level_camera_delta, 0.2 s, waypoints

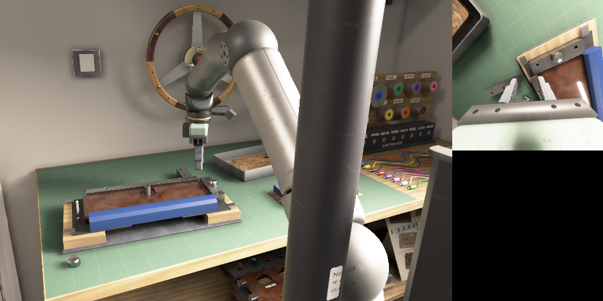R -68 385 1012, 0 100 -1, 1 -1 -100, 44. Base. Camera 1333, 1 32 95, 100 -2 0

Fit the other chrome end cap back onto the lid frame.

R486504523501451500500 B500500500
